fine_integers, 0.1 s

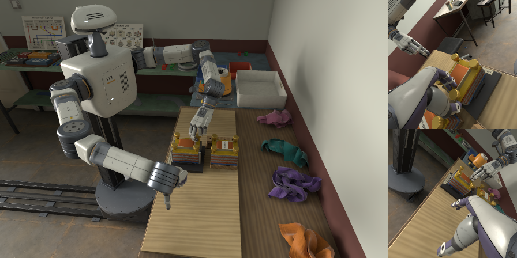R 628 -298 142, 0 1 -100, -41 91 1, 96, tips 15 -10 123, 24 103 125, 6 105 125, -10 40 66, -21 39 60. L 550 26 131, -1 0 -100, 6 100 0, 35, tips 15 -21 125, 24 -72 125, 6 -71 125, -10 -41 62, -22 -40 57. Base. Camera 963 -698 807, -41 68 -61, 86 50 -2
62773,-29750,14234,-6525,30725,87,9600,1471,-1041,12317,2369,10278,12532,633,10469,12533,-967,4032,6591,-2140,3877,5963,55013,2578,13115,-984,-31315,-46,3486,1493,-2140,12456,2371,-7155,12549,624,-7098,12521,-1001,-4132,6211,-2200,-3974,5678,0,0,0

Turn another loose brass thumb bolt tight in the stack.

62748,-29825,14242,-6527,30725,87,9600,1482,-1043,12316,2373,10435,12530,617,10436,12531,-970,4039,6572,-2117,3870,5959,54968,2485,13215,4885,-31017,54,3411,1491,-2236,12457,2346,-7165,12550,616,-7067,12539,-999,-4112,6388,-2157,-3961,5823,5,3,-2
